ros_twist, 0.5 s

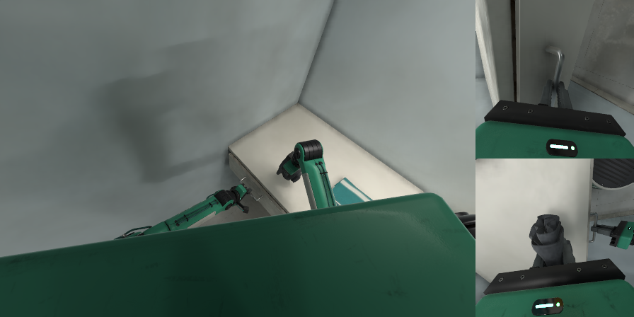R 455 -294 912, 17 1 -99, -49 87 -8, 24. L 457 -119 716, 36 -65 -67, -34 58 -75, 12. Base. Camera 124 -13 1609, 52 -8 -85, -14 -99 0

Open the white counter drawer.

right_twist: {linear: {x: -0.001, y: 0.002, z: 0.001}, angular: {x: 0.00, y: 0.00, z: 0.00}}
right_gripper: {position: 0.024}
left_twist: {linear: {x: -0.111, y: 0.193, z: 0.001}, angular: {x: 0.00, y: 0.00, z: 0.00}}
left_gripper: {position: 0.006}
cmd_vel: {linear: {x: 0.000, y: 0.000}, angular: {z: 0.000}}
